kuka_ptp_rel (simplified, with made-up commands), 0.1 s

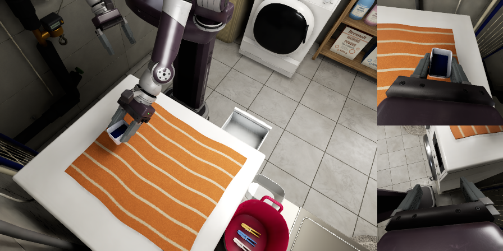R joints -4 5 35 127 92 39 10, 330 -30 1076, 15 64 -76, 99 -9 11, 94. L joints 10 17 50 78 129 21 36, 614 222 1081, 75 -15 -64, -19 -98 1, 49. Torso joints 821. Camera 793 552 1700, -45 -24 -86, -56 82 6

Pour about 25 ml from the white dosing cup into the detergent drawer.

L: PTP_REL {A1 2.13, A2 -3.82, A3 2.69, A4 2.28, A5 1.92, A6 0.71, A7 -2.16}
L: GRIP(44.0)
